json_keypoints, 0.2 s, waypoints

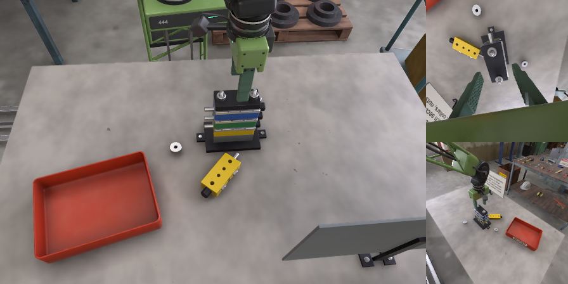R 809 44 188, 0 0 -100, -100 9 0, 60. Base. Camera 1205 -109 638, -52 13 -85, 21 98 3
{"arm": {"points": [809.4, 43.2, 307.5, 848.6, 40.0, 187.3, 769.2, 47.2, 187.7]}, "base": [0.0, 0.0, 0.000]}

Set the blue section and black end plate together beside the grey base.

{"arm": {"points": [809.5, 41.7, 278.5, 849.6, 37.3, 158.7, 770.4, 46.3, 158.3]}, "base": [0.0, -0.3, 0.000]}
